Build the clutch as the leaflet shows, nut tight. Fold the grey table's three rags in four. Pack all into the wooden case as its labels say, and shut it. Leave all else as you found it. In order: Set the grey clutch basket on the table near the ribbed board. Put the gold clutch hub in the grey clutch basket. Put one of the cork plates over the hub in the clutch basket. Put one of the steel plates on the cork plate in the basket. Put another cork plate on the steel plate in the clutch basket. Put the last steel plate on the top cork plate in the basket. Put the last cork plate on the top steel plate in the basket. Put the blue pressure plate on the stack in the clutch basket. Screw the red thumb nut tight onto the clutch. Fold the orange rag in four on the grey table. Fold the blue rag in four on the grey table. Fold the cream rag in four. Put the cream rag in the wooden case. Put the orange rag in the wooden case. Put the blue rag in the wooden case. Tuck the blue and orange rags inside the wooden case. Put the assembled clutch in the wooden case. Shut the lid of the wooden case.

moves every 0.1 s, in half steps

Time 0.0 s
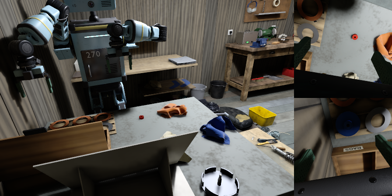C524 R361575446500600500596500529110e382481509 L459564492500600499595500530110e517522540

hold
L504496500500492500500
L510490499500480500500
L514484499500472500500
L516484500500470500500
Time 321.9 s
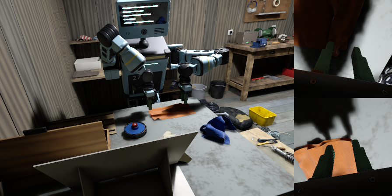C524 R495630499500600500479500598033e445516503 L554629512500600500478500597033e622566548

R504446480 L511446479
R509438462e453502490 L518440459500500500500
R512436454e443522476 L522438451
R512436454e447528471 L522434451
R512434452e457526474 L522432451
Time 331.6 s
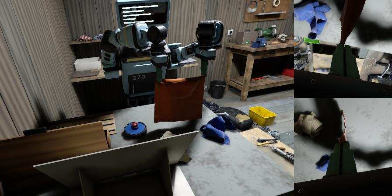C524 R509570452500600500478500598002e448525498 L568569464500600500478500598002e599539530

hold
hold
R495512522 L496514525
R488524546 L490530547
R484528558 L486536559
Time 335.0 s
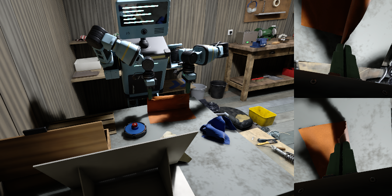C524 R497612494500600500484500599002e431518499 L557608499500600501485499599002e618556544

R505508457e504516489 L505510453498504499500
R505512462500504500500e505518487 L504514455498504499500
R506516464e507518488 L505520457
R506520464498502499500 L504524459499502502500
R503522465498502499500 L505526462
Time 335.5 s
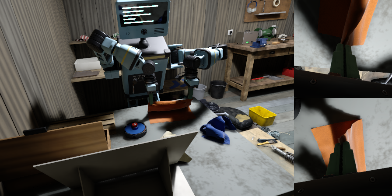C524 R498616483500600500488500599002e433523496 L558612486500600501488499599002e614558538

R504524468 L504528463498502499500
R504526472500502500500 L503530470
R503528474 L502532471
R503526479 L503530474
R502516488 L502518483
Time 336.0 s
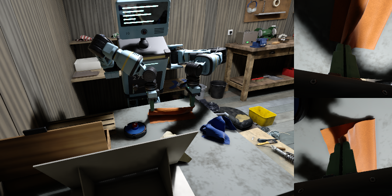C524 R499623475500600500489500599002e435529492 L559620477500600500489500599002e611562534

hold
hold
hold
hold
R502514488 L501518489
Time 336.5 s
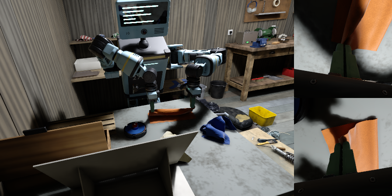C524 R499624475500600500489500599002e435530492 L559621477500600500489500599002e611562533

R503526479 L503534479
R503534474 L505542473502500501500
R503532474 L505538473499500502500
R503528481 L503532479
R503524486 L501528485
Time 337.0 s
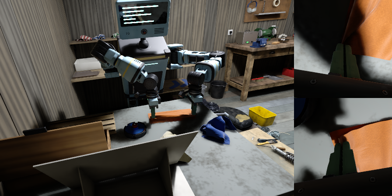C524 R500631469500600500489500599002e437536489 L560630471500600500489500599002e608567530

R502524488 L502526488
R502522488500500500520 L502524488500500500520
R499516493 L500514491
R499506497
hold
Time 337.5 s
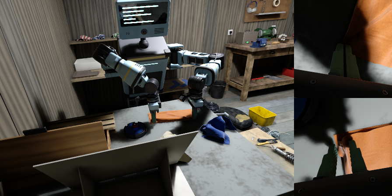C524 R500636466500600500489500599022e439540488 L561635468500600500489500599002e606570529

hold
hold
hold
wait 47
R501500498500500500505 L500500500500500500506
R501498489 L502500492
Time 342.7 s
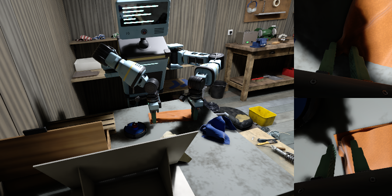C524 R500636466500600500489500599027e439540488 L561635468500600500489500599028e607570529

R502496480 L502498483
R502496476 L500496479
R503494479500500500506 L502492480500500500505
R503478486 L502478488e492482493
R503460495 L501460494
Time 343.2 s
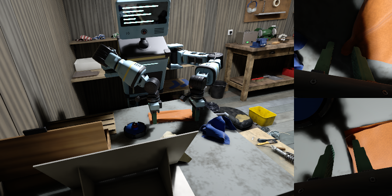C524 R501632461500600500489500599033e439541488 L561632464500600500489500599033e604568527

R502450496 L501450498
R498454499 L500456500
R501470498 L501472498
R500490500 L501490498
hold
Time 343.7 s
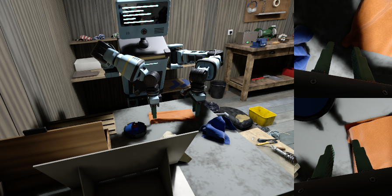C524 R501624461500600500489500599033e437536489 L561624463500600500489500599033e604564527

hold
R503480515500494500505 L511480517500500500506
R505462528500488500500 L524460536
R506452535500486500500 L529448543
R505454537500488500500 L526452544
